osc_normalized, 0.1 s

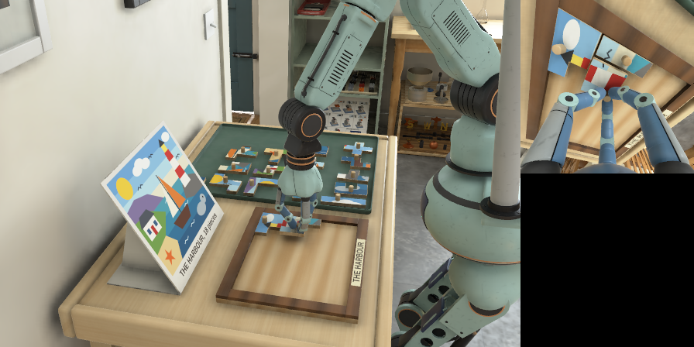R 316 316 49, 0 0 -100, -99 -10 0, 7, tips 0 -11 146, 10 5 146, -10 6 147. Base. Camera 8 1284 729, 33 -81 -48, -93 -38 -1

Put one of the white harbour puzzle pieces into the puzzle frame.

[-0.002, -0.001, -0.013, 0.000, 0.000, 0.000, 1.00, 0.000, 0.000, 0.000, 0.000, 0.000, 0.000, 0.000, 0.000, 0.000, 0.000, 0.000, 0.000]
